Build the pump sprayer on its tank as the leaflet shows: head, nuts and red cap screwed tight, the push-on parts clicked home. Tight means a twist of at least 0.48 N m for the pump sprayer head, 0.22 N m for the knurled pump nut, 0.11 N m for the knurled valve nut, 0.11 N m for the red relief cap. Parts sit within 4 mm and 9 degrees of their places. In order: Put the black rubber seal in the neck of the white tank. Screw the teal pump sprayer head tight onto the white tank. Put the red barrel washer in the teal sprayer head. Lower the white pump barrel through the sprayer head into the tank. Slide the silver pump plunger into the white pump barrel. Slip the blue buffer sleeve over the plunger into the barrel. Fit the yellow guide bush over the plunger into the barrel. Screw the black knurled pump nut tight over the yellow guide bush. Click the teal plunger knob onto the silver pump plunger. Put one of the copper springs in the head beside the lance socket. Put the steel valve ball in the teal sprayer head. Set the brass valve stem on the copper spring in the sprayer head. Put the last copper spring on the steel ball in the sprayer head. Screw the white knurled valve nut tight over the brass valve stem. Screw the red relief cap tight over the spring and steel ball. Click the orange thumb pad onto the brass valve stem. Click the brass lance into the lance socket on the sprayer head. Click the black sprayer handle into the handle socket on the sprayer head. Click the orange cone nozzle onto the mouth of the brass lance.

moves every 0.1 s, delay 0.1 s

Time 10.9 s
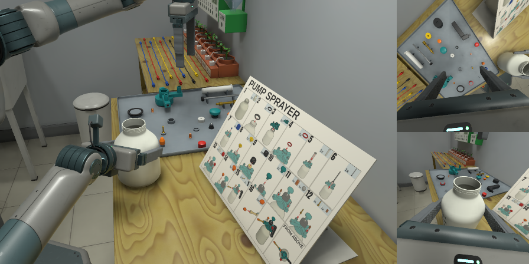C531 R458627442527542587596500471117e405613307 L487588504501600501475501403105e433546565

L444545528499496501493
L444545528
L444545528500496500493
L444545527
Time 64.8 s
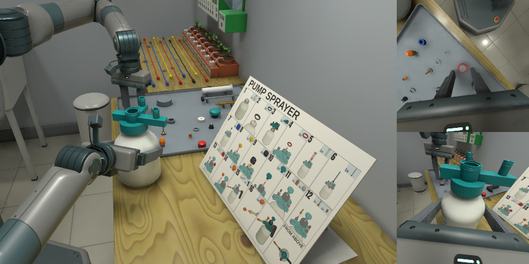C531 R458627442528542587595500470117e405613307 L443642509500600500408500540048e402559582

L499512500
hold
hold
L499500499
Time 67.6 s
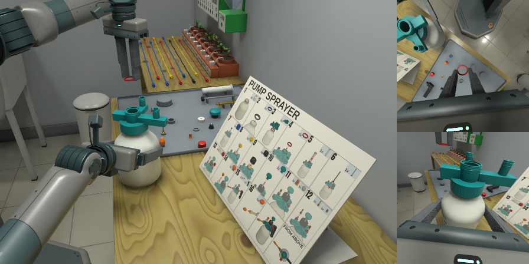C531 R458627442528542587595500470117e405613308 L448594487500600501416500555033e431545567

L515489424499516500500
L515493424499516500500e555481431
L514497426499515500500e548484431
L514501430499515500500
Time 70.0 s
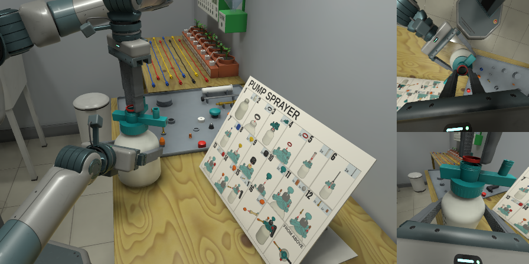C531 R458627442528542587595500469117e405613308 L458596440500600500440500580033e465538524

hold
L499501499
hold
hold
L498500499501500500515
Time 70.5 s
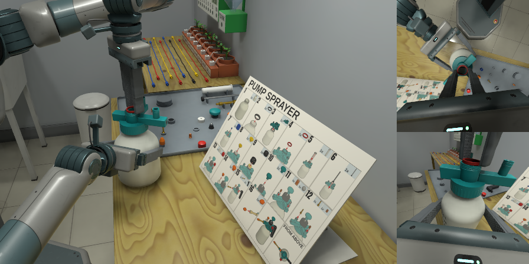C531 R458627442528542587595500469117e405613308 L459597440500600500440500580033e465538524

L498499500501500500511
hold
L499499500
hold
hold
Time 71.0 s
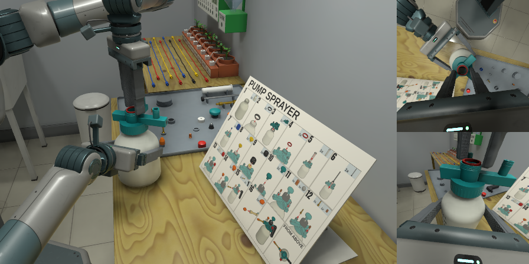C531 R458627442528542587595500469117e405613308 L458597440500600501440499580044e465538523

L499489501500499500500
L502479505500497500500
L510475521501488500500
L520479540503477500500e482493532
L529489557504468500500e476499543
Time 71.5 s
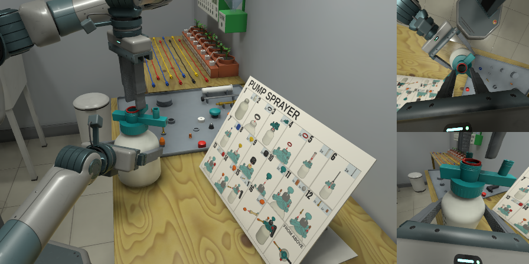C531 R458627442528542587595500470117e405613308 L459592442500600501437499578044e464536525

L534497567505463500500e473505547
L536504571506460500500e473510545
L537508573507459499500e473512542
L537510573507459498500e474514538
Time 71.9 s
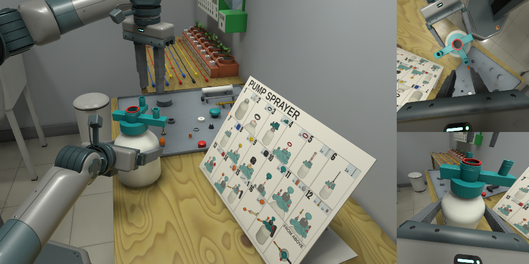C531 R458627442528542587595500469117e405613308 L469590460498600505414496551044e456537539

L538511573508459497500e476513533
L537511573508460496500e477513530
L537512573508460496500e479510525
L538511573508460495500
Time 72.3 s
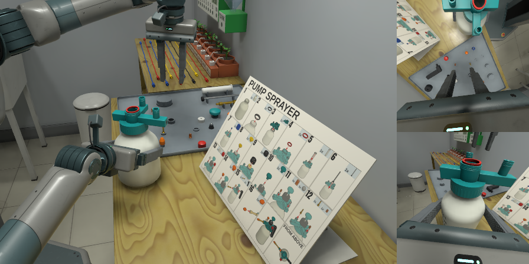C531 R458627442528542587595500469117e405613308 L481594482496599511401495510044e448541551

L538511573508460494500
L538511573509459493500
L538511573509460493500
L538511573509460493500
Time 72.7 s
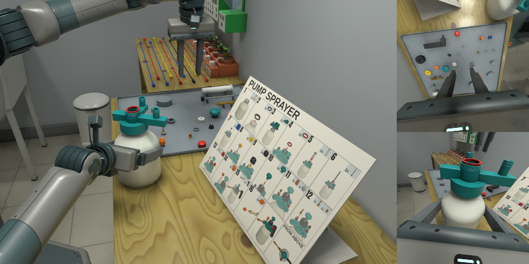C531 R458627442528542587595500469117e405613307 L493598504495599516405501467044e442544557

L538511573509460492500e497506504
L538511573509460491500e500503501
L538511572510460491500e502503498
L538511572510461490500e507503494
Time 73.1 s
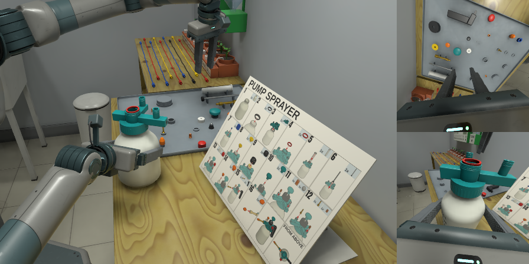C531 R458627442528542587595500470117e405613307 L505601526493597522428510432044e440546560

L538511572510461490500e511504490
L538511572510462489500e514504487
L537513571510462488500e519504483
L536517569510464488500e522507479
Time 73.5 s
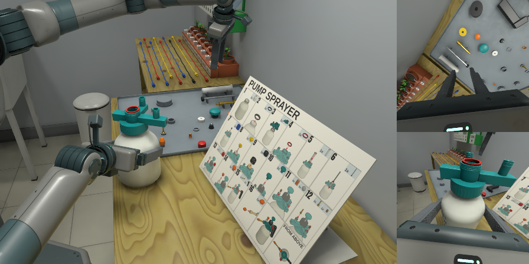C531 R458627442528542587595500469117e405613307 L517605548491596528463523410044e442547558

L534523565510466488503e527510474
L530532558510470489500e529515471
L526540550509474490500
L521548538507480492500
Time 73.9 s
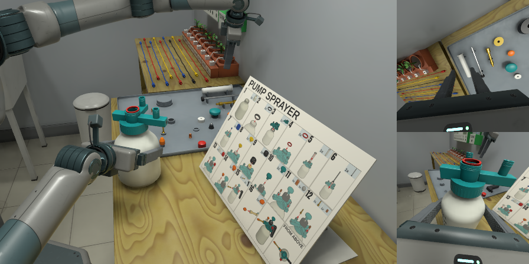C531 R458627442528542587595500469117e405613307 L527612569490594533501533406047e449550551

L515552527505486494500
L509548515504492496500
L504539507
L502525501
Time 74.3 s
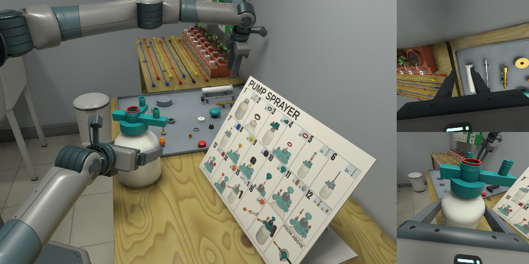C531 R458627442528542587595500470117e405613307 L533627579489593536521538410047e456557543

hold
hold
hold
hold
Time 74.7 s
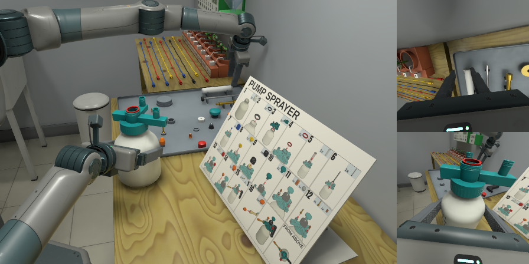C531 R458627442528542587595500470117e405613307 L534634580490592537522539410047e456561542

hold
hold
hold
L497498499
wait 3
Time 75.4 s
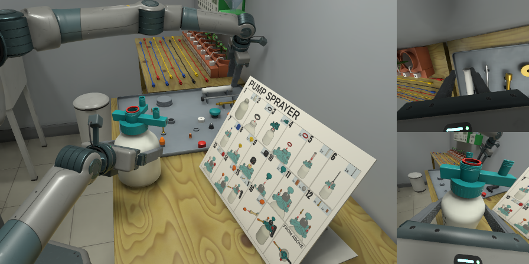C531 R458627442528542587595500470117e405613307 L534634580490592537522539410047e456561542

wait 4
L498504499
L498511499
L498518499
L498521499
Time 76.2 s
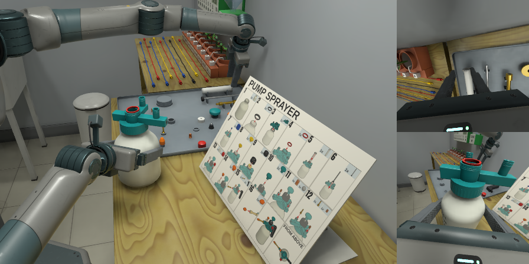C531 R458627442528542587595500470117e405613307 L534635580490592537522539410047e456562542

L499520499
L498517498
L498511498
hold
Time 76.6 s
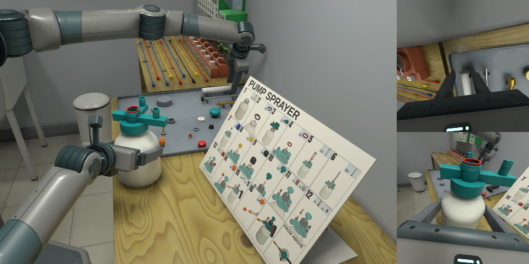C531 R458627442528542587595500470117e405613307 L534642580490592537522539410047e457565541

L498502499
hold
hold
hold
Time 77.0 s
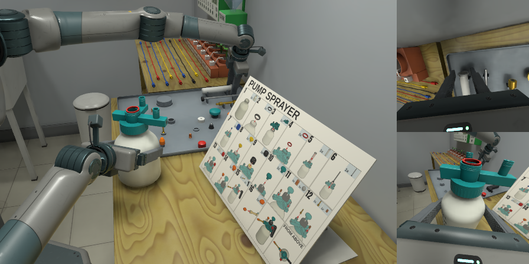C531 R458627442528542587595500470117e405613307 L533644580490592537522539410047e457566541

L499498499499500500460
L498498499499500500460
L498498499500500500467
hold
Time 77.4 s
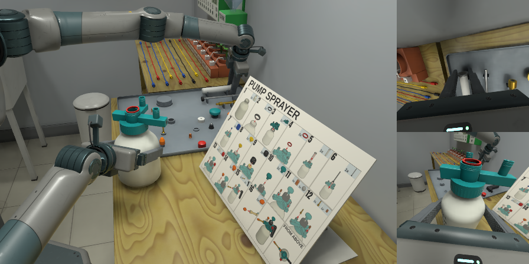C531 R458627442528542587595500470117e405613307 L534644580490592537522538410033e457566540

hold
hold
L498487498499501500500
L496476494498502500500
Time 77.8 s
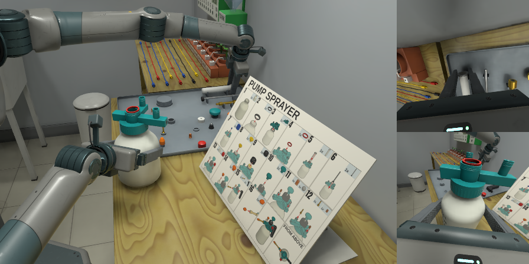C531 R458627442528542587595500470117e405613307 L534644580490592537522539410033e457566541

L489463481492506503500e490477515
L480456465486512506500
L471454450479517508500
L466455439475521509500
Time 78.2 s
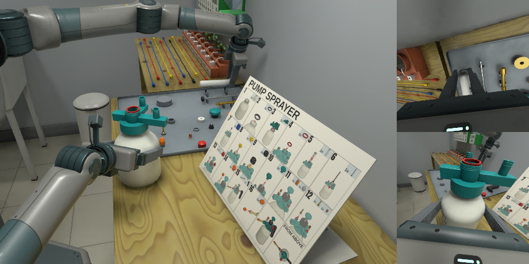C531 R458627442528542587595500470117e405613307 L531634574490595530514532406033e454561546

L462457433472524509500
L461458430470526508500e480489522
L460458429469526507500e481490519
L460458428468526505500e482491517
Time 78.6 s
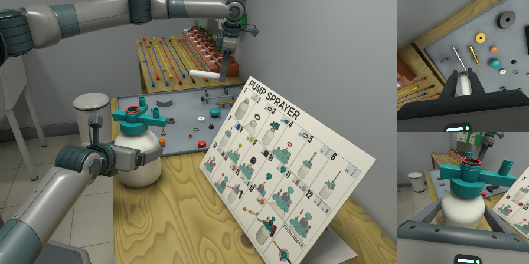C531 R458627442528542587595500470117e405613307 L520621554486599506488505401033e445555556

L460458427468526503500
L460458427468526501500
L461457427467526499500
L461457428467526497500
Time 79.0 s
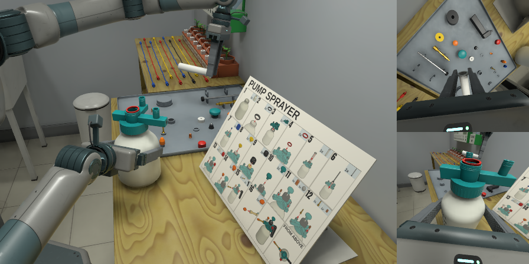C531 R458627442528542587595500470117e405613307 L509609533481596479462473411033e438553562

L461457428466525495500
L461456428466524493500
L461455429466522491500
L461455429466521490500e484502511
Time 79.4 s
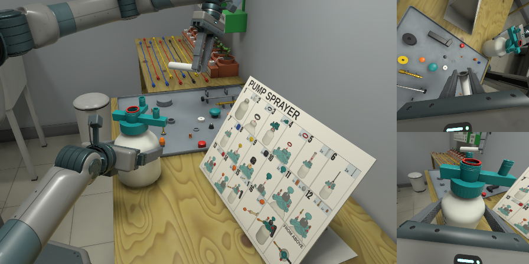C531 R458627442528542587595500470117e405613307 L497597511477586453440450437033e433554566

L461454429466520488500
L461454429466519487500
L461454430465518485500
L462454431465516484500
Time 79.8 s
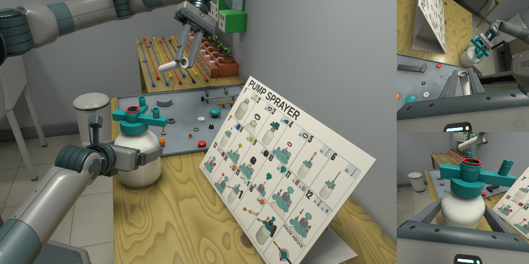C531 R458627442528542587595500470117e405613307 L486584490475569432423443471033e427555570

L462453431465515483500
L462452431465513482500
L462453432465511481500
L464455435466509481500
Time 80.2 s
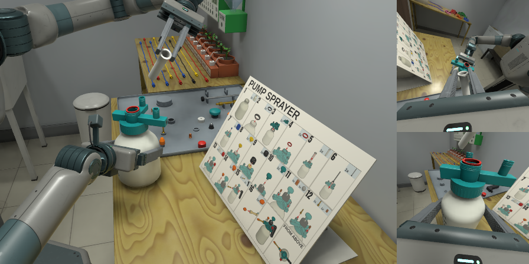C531 R458627442528542587595500470117e405613307 L475570469473546416411454503033e424557572

L470463447472506484500e499503501
L477473459478504487500
L483481470484502490500
L486486474486501492500e503509497
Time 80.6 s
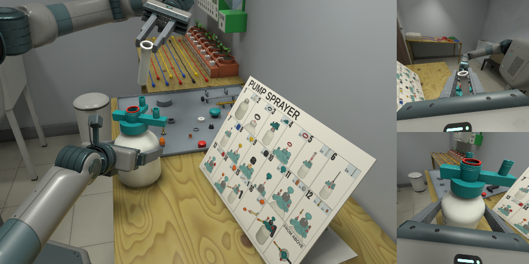C531 R458627442527542587595500470117e405613307 L466560454472525407406473521033e423558573

L487487476488501492500e505515496
L486488476488501492500e507523494
L485492475487501491500e508529493
L484497473486501491500e507532494
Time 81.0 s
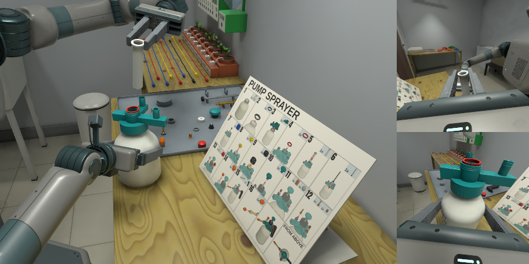C531 R458627442528542587595500470117e405613307 L462556446473515405405484525033e424561572

L483502472485500490500e507535492
L485508476487500492500e505532493
L489514483490500494500e502531494
L493515490e500521497
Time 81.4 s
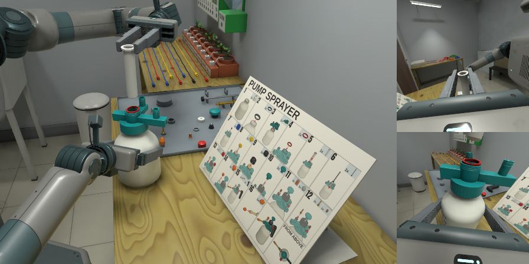C531 R458627442528542587595500470117e405613307 L457557438473504404404497527033e425570570

L496512495e500514498
Le501507498
hold
hold
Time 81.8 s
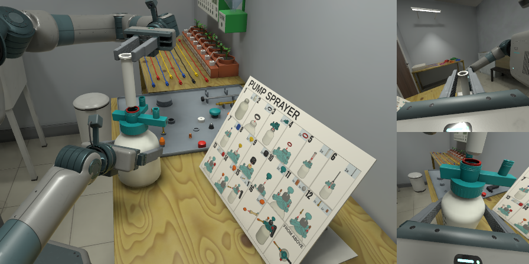C531 R458627442528542587595500470117e405613307 L456561437473501404404500527033e425576570

hold
hold
hold
hold
L499499500
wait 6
L498500499
L498502499e501506498
L498503499501500499500e501508498
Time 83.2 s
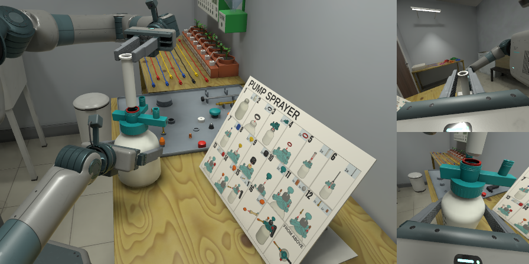C531 R458627442528542587595500470117e405613307 L457561437473501404404500527033e425576569

L498504499e500509499
L498505499e500511498
L498504499e500510498
L498504499e500510498
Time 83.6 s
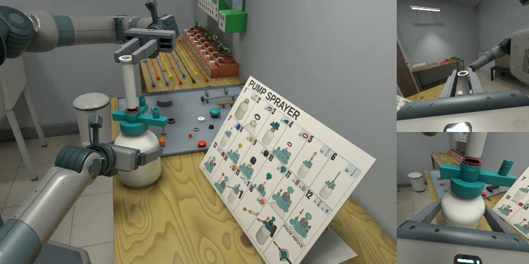C531 R458627442528542587595500470117e405613307 L456563437473502404404500527033e425578569

L499503499e501511497
L499503500e500510498
L499503500e500512497
L498504500e500511497
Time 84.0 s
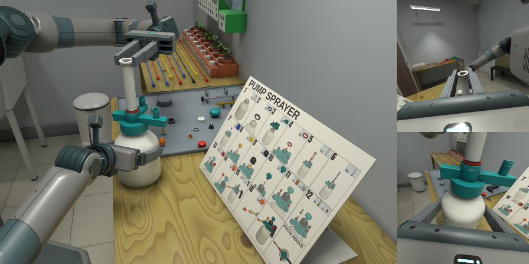C531 R458627442528542587595500470117e405613307 L456564437473502404404500527033e425581569

L498504499e500512497
L498504499e500512497
L499504499e500511497
L499504499e500510497
